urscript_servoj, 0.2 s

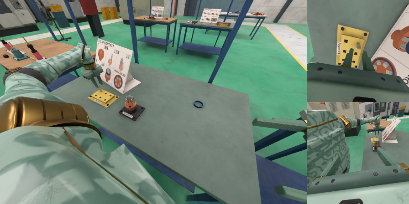R joints 44 21 -14 121 -98 110 -73, 333 -58 308, -42 89 -19, 90 44 6, 110. L joints -40 78 51 71 -133 108 41, 292 715 86, 0 1 -100, 97 24 0, 27. Torso joints 308. Camera 136 56 504, 50 48 -72, 69 -73 0
servoj([0.7682, 0.3598, -0.2440, 2.1052, -1.7030, 1.9214, -1.2826]) # right
rq_move(0) # right
servoj([-0.7024, 1.3600, 0.8869, 1.2349, -2.3161, 1.8786, 0.7222]) # left
rq_move(192) # left
set_torso([0.308])

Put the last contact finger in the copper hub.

servoj([-0.6909, 1.3573, 0.8518, 1.2322, -2.2954, 1.8454, 0.7385]) # left
